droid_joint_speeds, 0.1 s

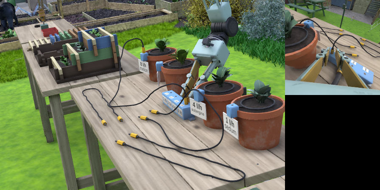R joints 2 60 135 -28 -68 -8, 776 122 85, 71 41 -57, 50 -87 0, 26. Torso joints 247. Base. Camera 1407 1618 686, -27 -90 -34, -94 32 -12

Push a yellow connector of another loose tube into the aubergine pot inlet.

[0.03, -0.19, 0.16, 0.03, 0.07, 0.00, 0.85, 0.000, 0.000, 0.000, 0.00]
